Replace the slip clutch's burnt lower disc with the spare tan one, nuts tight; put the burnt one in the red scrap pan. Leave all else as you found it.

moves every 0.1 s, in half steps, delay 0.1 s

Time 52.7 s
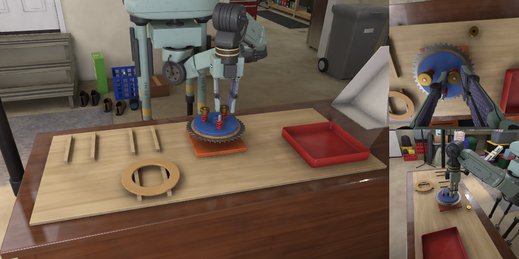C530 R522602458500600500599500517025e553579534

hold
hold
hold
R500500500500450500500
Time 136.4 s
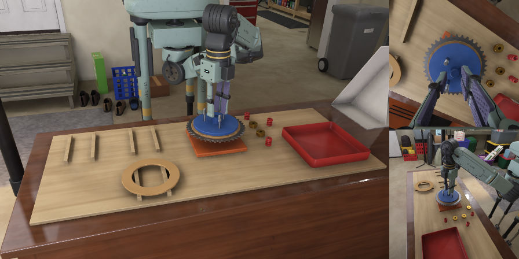C530 R516603452500600500573500569029e548578528

R500532500
R502518501500500500480
hold
R500504500
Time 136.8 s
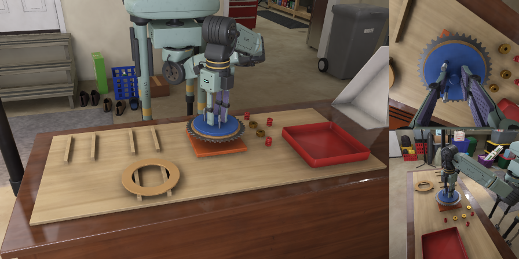C530 R516609453500600500573500569026e550582528

hold
hold
hold
hold
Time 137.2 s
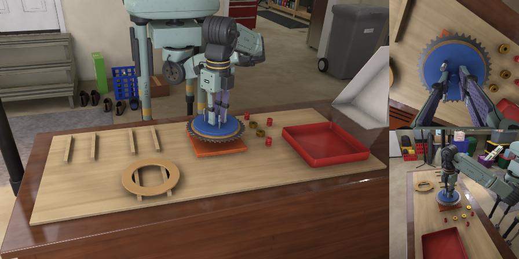C530 R516609453500600500573500569020e551582528

hold
hold
hold
R499486497
R499468497
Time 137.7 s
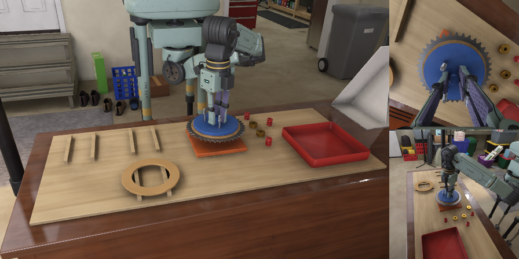C530 R516609453500600500573500569020e551582528

R500450500
R499442502
R499448502
R500458500
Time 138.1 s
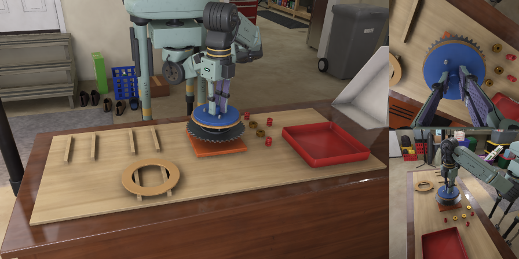C530 R516599452500600500573500569020e548578528

R500474500
hold
hold
hold
R484490499
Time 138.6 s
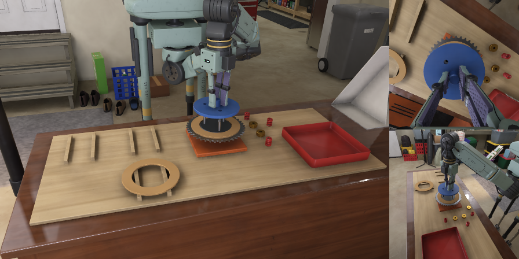C530 R516595452500600500573500569020e545575527

R461482496
R429482492500500500500
R404490490e459482472
R386498488
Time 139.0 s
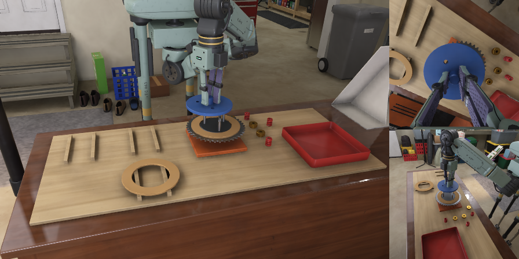C530 R508593451500600500573500569020e542573524

R382500489
R382502489
R382504487
R382506487
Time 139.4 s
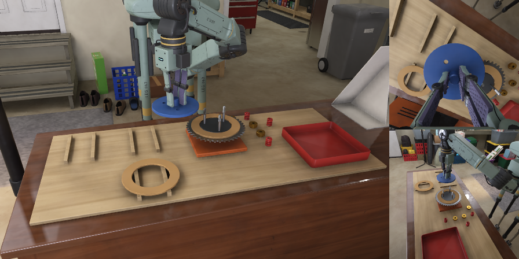C530 R484593449501600500573499569020e530571516

R382508489
R380510489
R382514489
R382520489
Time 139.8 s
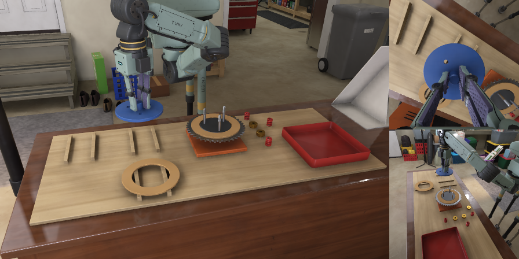C530 R459595446501600500573499569020e514570507

R384526490
R388534489
R392544488
R407562489
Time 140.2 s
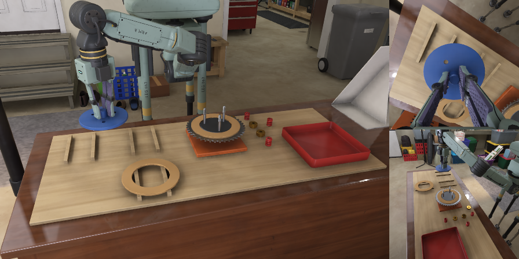C530 R434601443501600500573499569020e496573500

R429572492
R459570495
R482560498
R498538499
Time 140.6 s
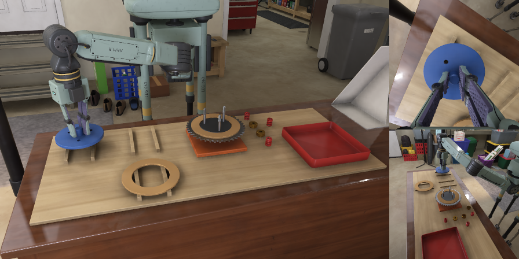C530 R418616441501600500573500569020e486581495

R502518501
R502504501
hold
hold
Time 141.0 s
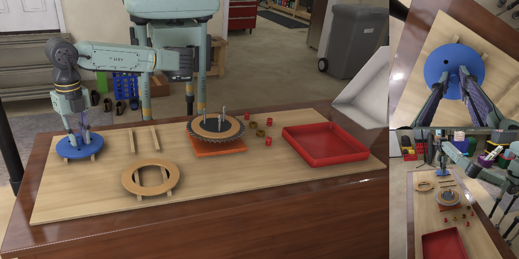C530 R418620441500600500573500569020e487582495

R500500500500500500510
R500500500500500500509
hold
hold
hold
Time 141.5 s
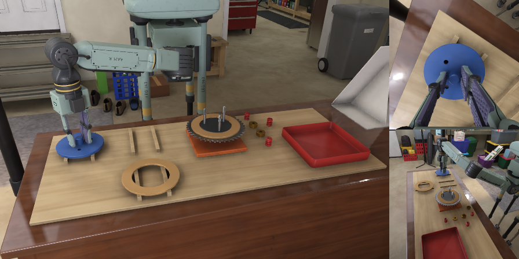C530 R418620442500600500573500569029e487582495

hold
R500478500
R500450500499494502527
R504420501494460500500
R513406504490422499500
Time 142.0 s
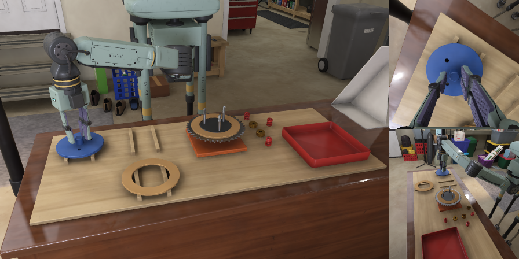C530 R418615441500600500571500570031e486580496

R530404510485402501500
R553418517484396505500e546450532
R577448527483394507500e583476523
R595474533482392509500e608492522
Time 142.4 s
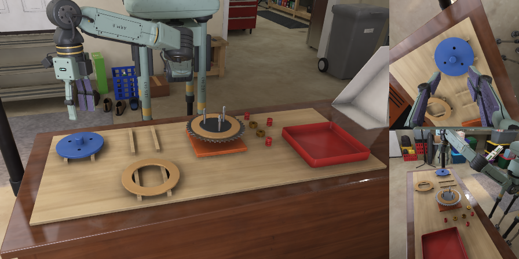C530 R424597444502600490515509598056e489569502

R605492534483390513500e620502526
R606498536482390517500e617502536
R606500536481390521500e613512541
R608500537480390523500e609506554
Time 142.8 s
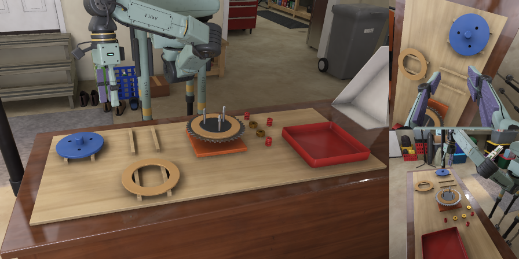C530 R445593451505598479440520577056e513568508

R610502537481392527500e604498569
R608500537480394529500e598508567
R607500539479394533500e593526564
R608500537478394537500e587524574
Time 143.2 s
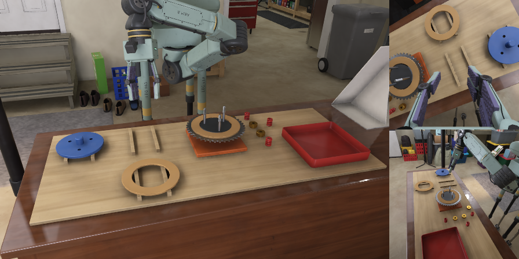C530 R468593459507594467401510508056e536569522

R608502537476394541500e582516590
R608500537476396543500e576516598
R608500537475400545500e570522602
R604504536476402547500e562528602
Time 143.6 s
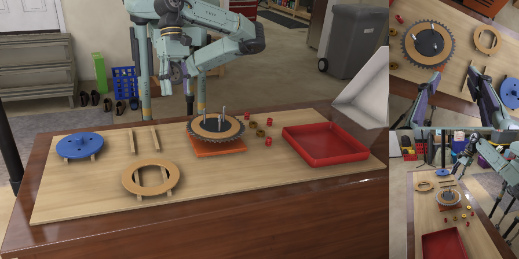C530 R490593467510589456424478438056e553573540

R585524530477412545500e551534590
R564548523478422541500e543542575
R540570513481430540500
R521578500484442537500
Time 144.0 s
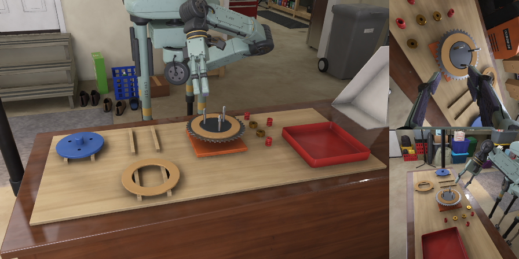C530 R508598474513584448487449415056e565581559

R510568482491464522500
R507546471
R504522474500498500500
R504508482
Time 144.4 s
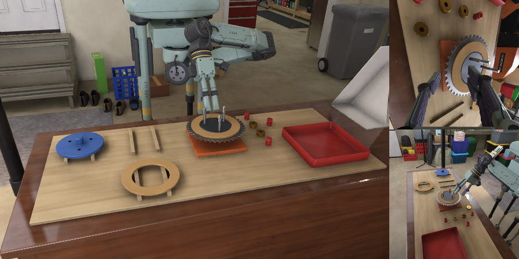C530 R511611471514582445519443420056e568587563

R502500492
hold
hold
R500492500
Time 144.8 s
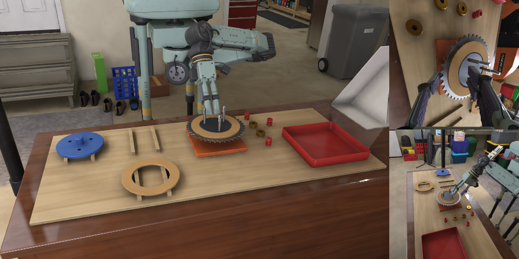C530 R512612469514582445519443420056e568588561

R500484500
R500480500
R501480498
R501486490
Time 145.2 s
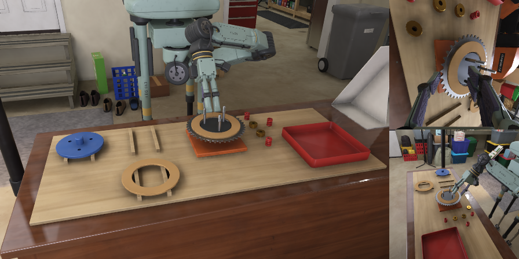C530 R512610469514582445519443420057e567586561

R504494482
R502500486510500503500
R502502494521500507500
R501502498535500509500
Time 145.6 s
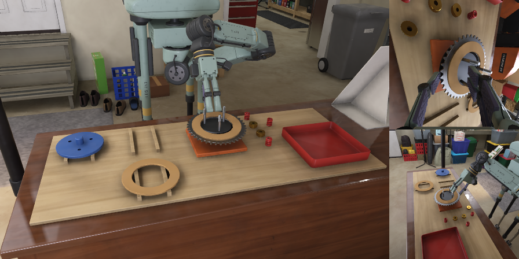C530 R513608467512586451521449416056e566585558

R500500500543500510500
R501502498546500508500
R501506498546500508500
R499508496545500510500e470498436
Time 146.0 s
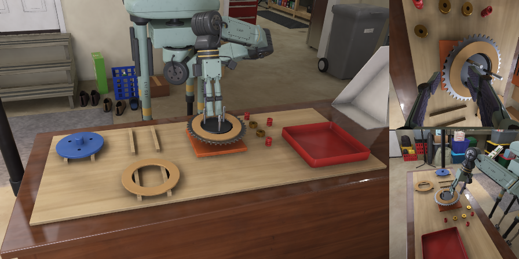C530 R513609466505598481523480405056e560580546

R500508494543500510500
R502508494535500507500
R501506496523500505500
R501502498512500502500
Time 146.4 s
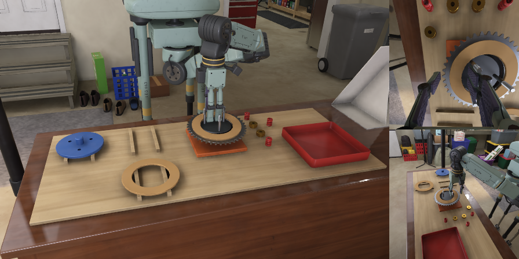C530 R513610465499600505523505403056e556581537

hold
R500502500
R500502500500500500500
R500502500500500500474
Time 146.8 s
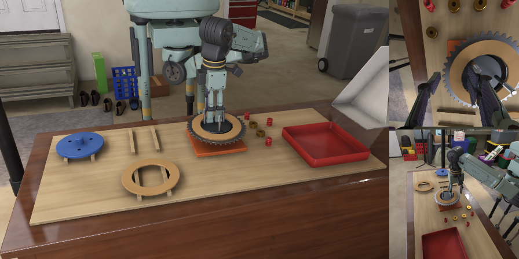C530 R513610465498600508523508403056e554581534

hold
hold
hold
hold
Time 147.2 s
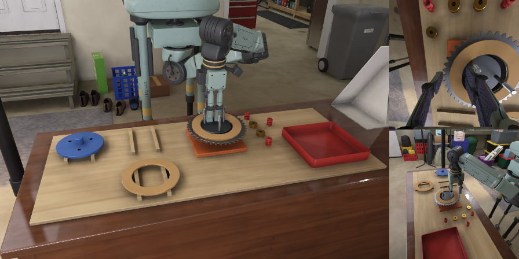C530 R513610465498600508523508403044e554581535

hold
hold
hold
hold
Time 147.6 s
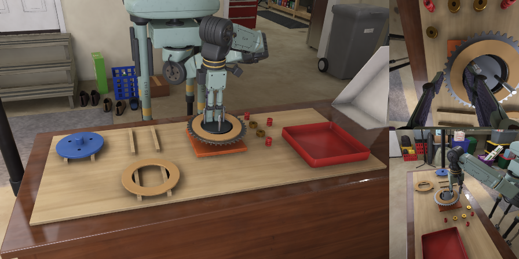C530 R513610465498600508523508403044e554581534

hold
R501486503
R500470506496500499500
R496460513488500498500
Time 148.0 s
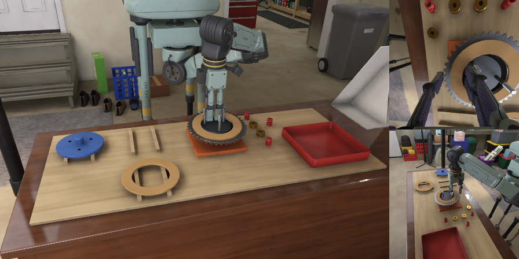C530 R513609465498600509523509403044e554580534

R494454519482500496500
R496448513486500498500
R496448505
R484456499
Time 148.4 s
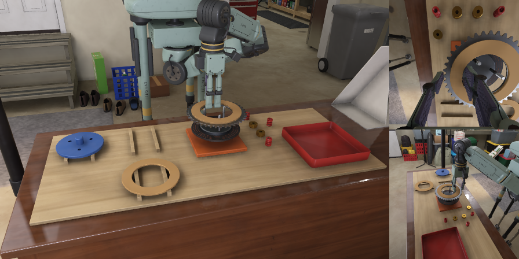C530 R512600468500600501524501403044e554576539

R466470500
R439482501
R411490501e468486469
R393496499496500499500
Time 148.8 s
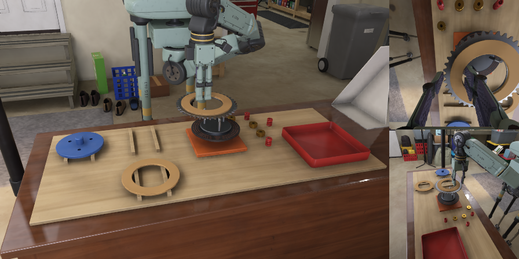C530 R503595468500600501524501403044e550571536

R380502499
R380510501
R386520503
R392538501e457502457
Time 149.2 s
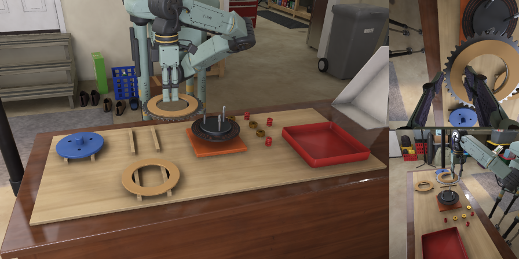C530 R478597468500600501524501403044e540567527

R403556500
R429572500
R454578500
R479564500
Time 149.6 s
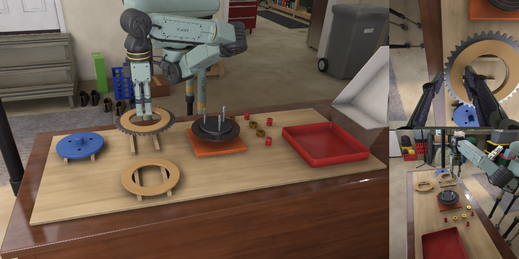C530 R460610468501600501523501403044e532569519

R492546499
R500520500
hold
R502498501
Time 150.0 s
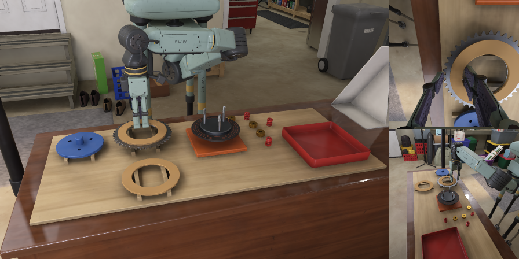C530 R458618468500600501523501403044e533572516

hold
R500498500
R500508500
R500518500
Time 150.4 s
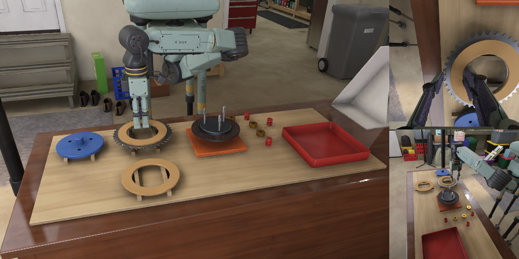C530 R458619468500600501524501403044e533573517

R502520501
R500512500
R500502500
hold
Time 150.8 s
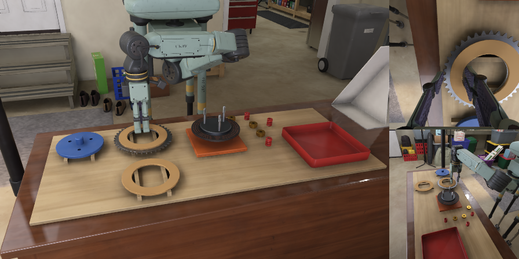C530 R458623468500600500524500403044e534574516

hold
R500502500502500501510
hold
hold
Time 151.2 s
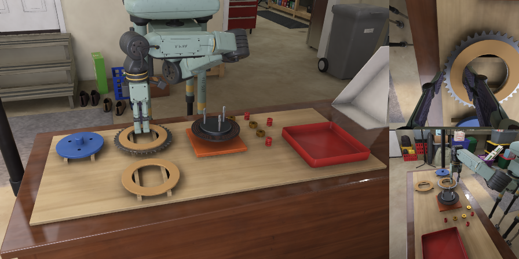C530 R458623468500600500524500403051e534574516

hold
hold
hold
R500478500
R500450500496500499492e494484506
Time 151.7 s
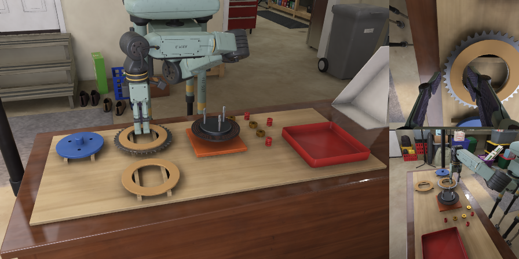C530 R458623468500600500524500403054e534574516

R504420499488500498500
R511402499480500496500e496470520
R525396500478500495500e504478520
R541408503478498495500e515480530
